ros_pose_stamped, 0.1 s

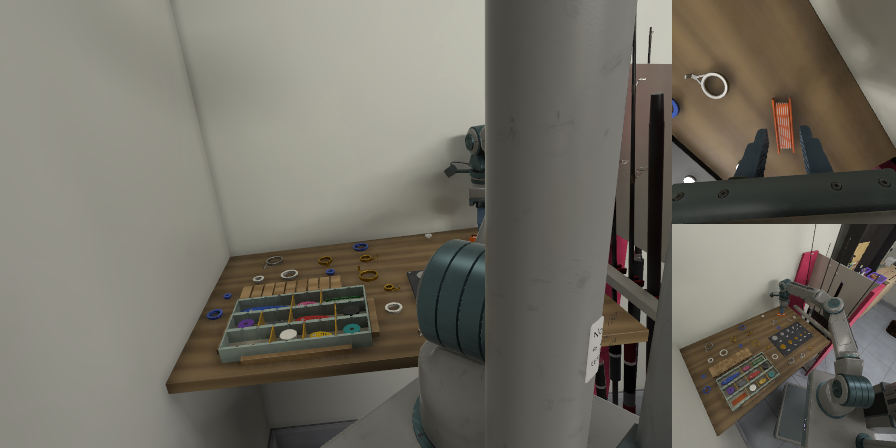R 446 -555 42, -1 0 -100, 36 -93 -1, 34. Base. Camera -170 331 485, 77 -53 -35, -60 -79 -12
pose: {position: {x: 0.4456, y: -0.5550, z: 0.0419}, orientation: {x: -0.983, y: -0.185, z: 0.003, w: 0.002}}
gripper: {position: 0.0338}
base: {forward: 0.0000, left: 0.0000, turn_left: 0.000}

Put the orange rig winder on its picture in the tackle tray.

pose: {position: {x: 0.4455, y: -0.5553, z: 0.0230}, orientation: {x: -0.983, y: -0.186, z: 0.003, w: 0.002}}
gripper: {position: 0.0311}
